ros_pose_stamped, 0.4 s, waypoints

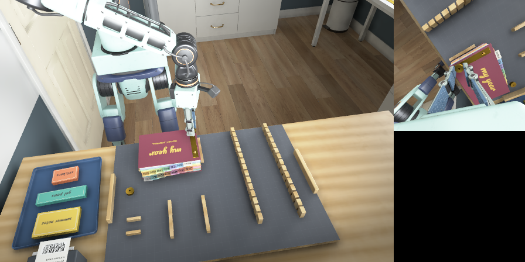R 395 209 115, 0 0 -100, 96 -29 0, 24. Base. Camera 1020 153 745, -69 8 -72, 16 99 -5
pose: {position: {x: 0.3953, y: 0.2089, z: 0.1148}, orientation: {x: -0.803, y: -0.596, z: 0.000, w: 0.002}}
gripper: {position: 0.0240}
base: {forward: 0.0000, left: 0.0000, turn_left: 0.000}

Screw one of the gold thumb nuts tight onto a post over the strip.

pose: {position: {x: 0.3963, y: 0.2069, z: 0.1089}, orientation: {x: -0.803, y: -0.596, z: -0.001, w: -0.003}}
gripper: {position: 0.0000}
